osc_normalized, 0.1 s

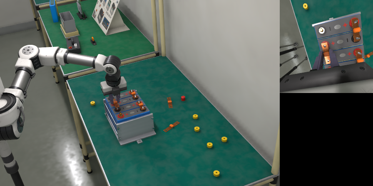R 625 328 163, -7 19 -98, 95 32 -1, 20. Base. Camera 771 -1079 1160, -1 82 -57, 100 -4 -8

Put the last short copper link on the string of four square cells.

[0.002, 0.000, -0.018, 0.000, 0.000, -0.007, 1.00, 0.000, 0.000, 0.000]
